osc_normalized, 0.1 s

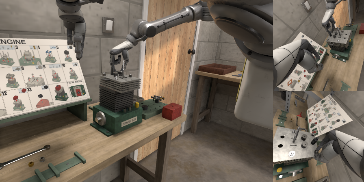R 697 -72 255, 0 -1 -100, 56 83 0, 6, tips 16 34 134, 17 67 135, 7 47 71, -11 45 64. L 594 195 352, 0 0 -100, -81 58 0, 11, tips 15 -31 134, 16 -70 136, 7 -47 80, -11 -44 71. Base. Camera 42 512 422, 64 -71 -29, -73 -68 6

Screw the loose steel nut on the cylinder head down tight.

[-0.001, -0.005, 0.000, 0.009, -0.001, -0.025, 0.95, 0.000, 0.000, 0.000, 0.000, 0.000, 0.000, 0.000, 0.000, 0.000, 0.000, 0.000, 0.000, 0.000, 0.000, 0.000, 0.000, 0.000, 0.000, 0.79, 0.000, 0.000, 0.000, 0.000, 0.000, 0.000, 0.000, 0.000, 0.000, 0.000, 0.000, 0.000, 0.000, 0.000, 0.000]
